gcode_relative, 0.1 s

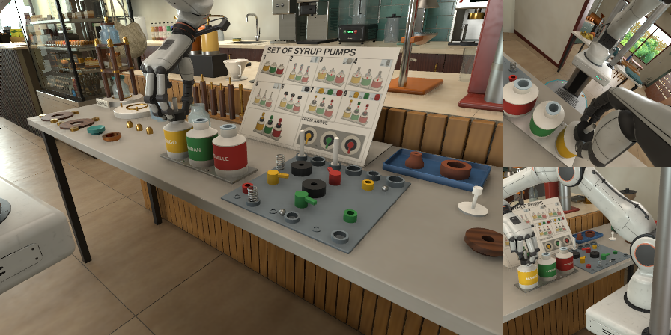R 591 99 124, -1 -2 -100, -100 1 1, 41, tips 20 35 176, 34 97 178, 8 97 178, -14 61 79, -31 59 72. Base. Camera 19 -576 338, 73 55 -41, 59 -81 -4

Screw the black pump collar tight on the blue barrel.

G91 G1 X-0.3 Y-0.1 Z0.0 A-0.1 B0.0 C-1.9 S42.4
M100 (thumb) 0.2 -0.9 0.1
M100 (index) 0.0 1.4 -0.3
M100 (middle) 0.0 1.3 -0.3
